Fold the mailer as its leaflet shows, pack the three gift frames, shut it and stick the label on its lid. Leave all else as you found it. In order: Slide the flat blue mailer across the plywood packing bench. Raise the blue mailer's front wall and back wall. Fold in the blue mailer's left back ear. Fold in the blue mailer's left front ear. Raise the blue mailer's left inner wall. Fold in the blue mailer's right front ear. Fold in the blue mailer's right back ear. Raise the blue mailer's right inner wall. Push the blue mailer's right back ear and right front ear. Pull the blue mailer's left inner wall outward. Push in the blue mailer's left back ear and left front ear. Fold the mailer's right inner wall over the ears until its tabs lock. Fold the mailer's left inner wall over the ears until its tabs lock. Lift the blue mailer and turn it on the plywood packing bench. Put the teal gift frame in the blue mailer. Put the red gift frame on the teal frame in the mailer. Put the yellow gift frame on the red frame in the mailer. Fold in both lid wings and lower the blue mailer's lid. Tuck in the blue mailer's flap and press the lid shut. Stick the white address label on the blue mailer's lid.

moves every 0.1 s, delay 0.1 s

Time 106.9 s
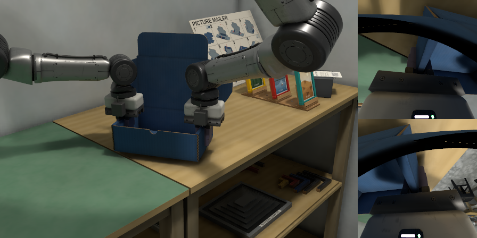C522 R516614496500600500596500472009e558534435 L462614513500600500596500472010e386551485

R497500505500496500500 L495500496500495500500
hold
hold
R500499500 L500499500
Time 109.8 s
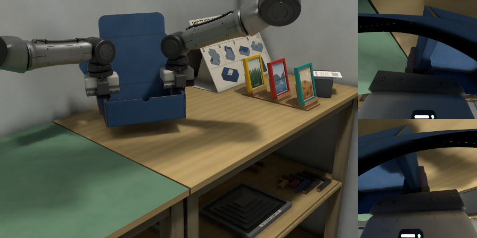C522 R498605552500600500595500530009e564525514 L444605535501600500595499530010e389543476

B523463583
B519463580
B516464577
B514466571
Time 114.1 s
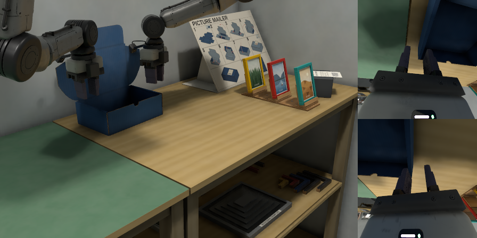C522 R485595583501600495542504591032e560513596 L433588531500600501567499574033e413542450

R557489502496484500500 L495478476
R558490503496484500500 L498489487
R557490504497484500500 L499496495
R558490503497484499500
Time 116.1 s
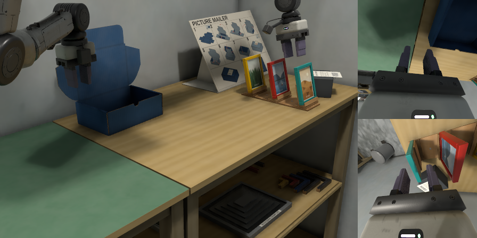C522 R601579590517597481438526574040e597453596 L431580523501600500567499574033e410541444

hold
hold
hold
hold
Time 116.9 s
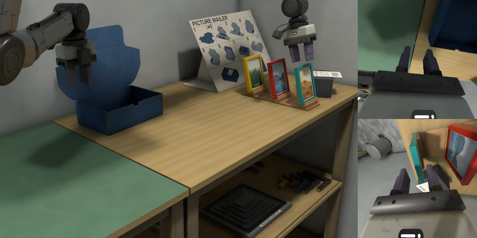C522 R607586589518597481433526569040e597459595 L431580523500600500567499574033e410541444

R503519497
R502513498
hold
R501501500
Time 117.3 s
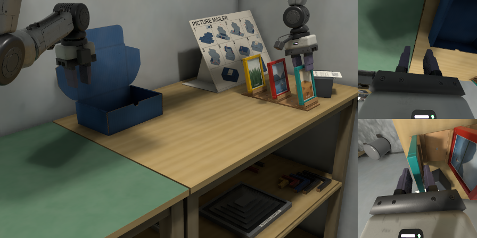C522 R607592588518597482433526569025e597465595 L431580523500600500567499574033e410541444

hold
hold
hold
hold
R499493502
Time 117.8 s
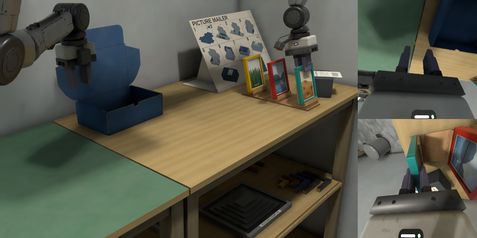C522 R608592588518597482433525569014e597465595 L431580523500600500567499574033e410541444

R498486503
R497477505
R493471503499501500500
R483467495497507500500
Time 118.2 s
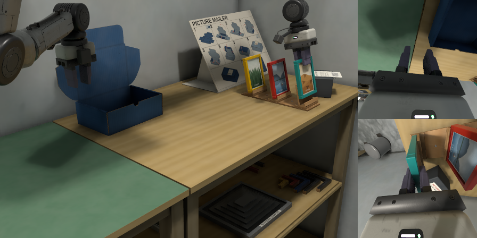C522 R607585589518597482433526569014e597460595 L431580523500600500567499574033e410541444

R471467486495513501500
R462474484494517500500
R456482487493517500500
R451491491493517500500
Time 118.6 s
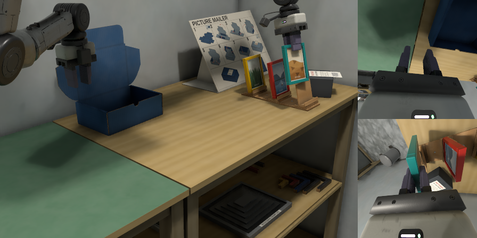C522 R591572584513595471449532580014e596447596 L431580523500600500567499574033e410541444

R448496495493517500500
R445500497493517500500
R444501498494517500500
R444501498494518500500
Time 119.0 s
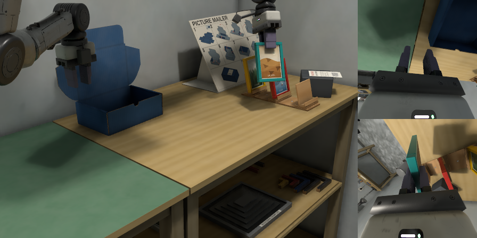C522 R569571583505591460470540587014e596453597 L431580523500600500567499574033e410541444

R445501498494517501500
R445501499494517501500
R445501499494517500500
R444501499494517500500
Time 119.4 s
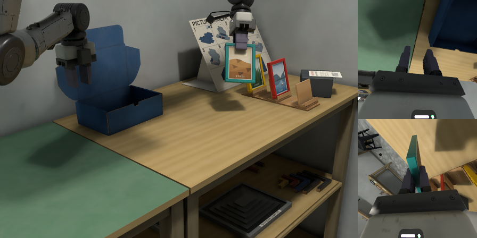C522 R545571583493587452493547588014e594463598 L431580523500600500567499574033e410541444

R444501498493517500500
R444501499493517500500e485529506
R445501499494517500500
R445501500494517500500
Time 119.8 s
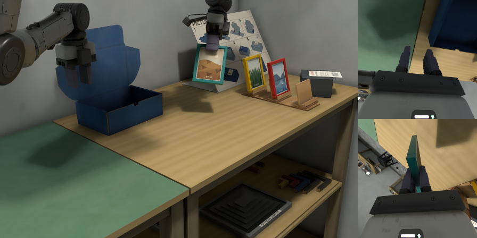C522 R522572582481583447514556582014e588476600 L431580523500600500567499574033e410541444

R445502499494517500500
R444502500494517500500
R444502501494517500500 L500500500
R445503501494517500500
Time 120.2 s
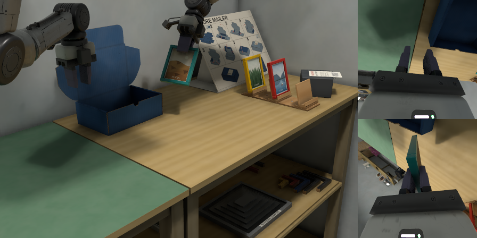C522 R498573583468578446534562571014e579489602 L431580523500600500567500574033e410541444

R446505499494517500500
R448507495495514501500
R451508489496511501500
R455509481497508500500e470525499
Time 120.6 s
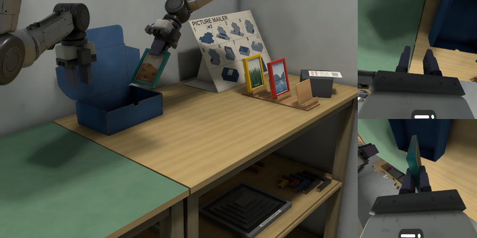C522 R479575581457574448546567559014e571499602 L431580523500600500567499574033e410541444

R460509474499505500500
R469508475500502500500
R479506479
R490503489
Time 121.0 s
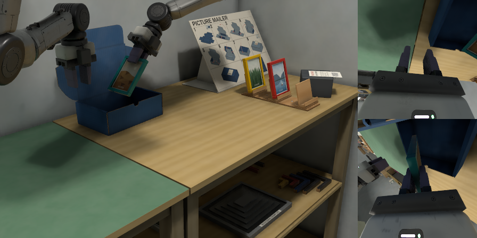C522 R463579572454573450549568554014e558509601 L431580523500600500567500574033e410541444

hold
hold
hold
R489516490
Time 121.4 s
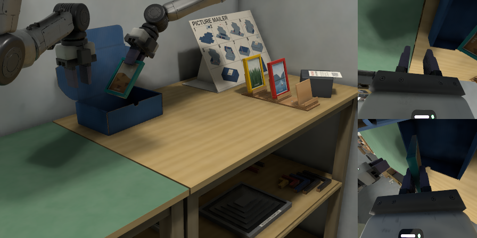C522 R461580570454573450549568554014e556511600 L431580523501600500567499574033e410541444

R479532481
R475542475
R480541479
R488530488500500500500
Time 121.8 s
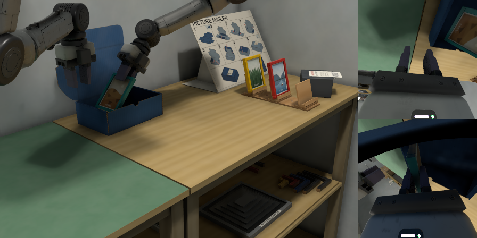C522 R453593563454573449549568554014e548519595 L431580523500600500567500574033e410541444

R495517495
R499508499
R500505499500500500540
R499501499500500500540
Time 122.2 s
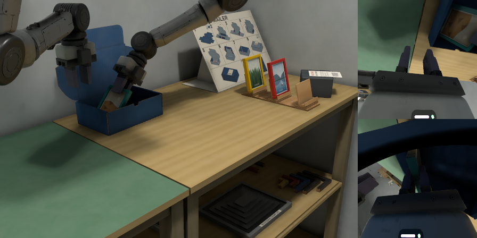C522 R451600560454573449549568554014e542525590 L431580523500600500567499574033e410541444

R499499499500500500540
R499499500500500500540
R501502501500500500540
R503506504500500500540
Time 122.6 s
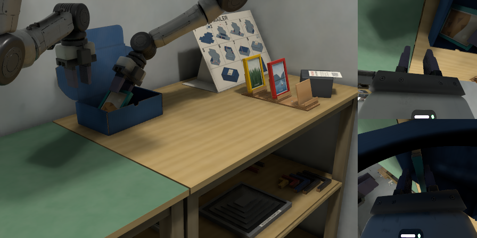C522 R451600560454573450549568554035e542525590 L431580523501600500567499574033e410541444

R505509506500500500540
R505511506500500500540
R505512505500500500540
R504513504
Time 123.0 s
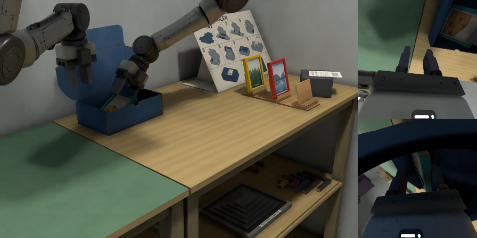C522 R453605562454573449549568554054e542526589 L431580523500600500567499574033e410541444

R503513503
R501511500
R499509499e495502498
R499507500
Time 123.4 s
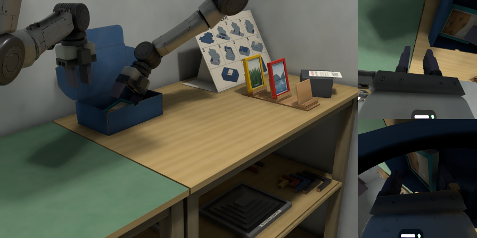C522 R454610563454573449549568554088e540528587 L431580523500600500567499574033e410541444

R500506501
R502505501503500497500
R502503502506500495500
R501502504508500494500
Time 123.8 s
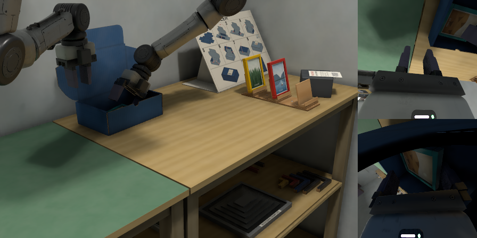C522 R454612563457577452552564557094e539527587 L431580523500600500567499574033e410541444

R502503503509500493500
R502504501508500492500
R501503501507500493500
R501502501
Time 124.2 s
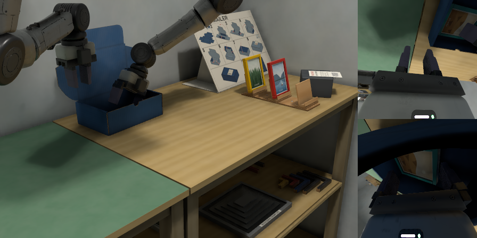C522 R454613564466586462558551564094e537526589 L431580523500600500567499574033e410541444

R501501501
hold
hold
R500489501501497500460
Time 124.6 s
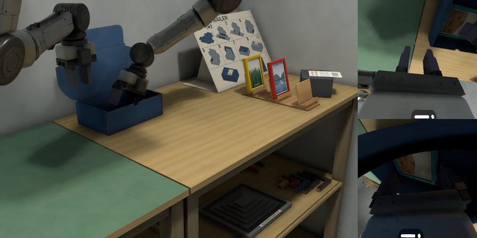C522 R455614564466586463558550564094e537526589 L431580523501600500567499574033e410541444

R503476502502493500460e505487515
R510465510502489500460
R518460517503486500500
R527462522503484500460
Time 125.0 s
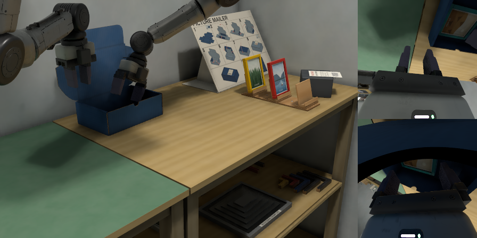C522 R459600568472588462548548574084e541518597 L431580523500600500567499574033e410541444

R533468523502484500460
R540477524502484500466
R545484523503484500500
R550489521503484500500
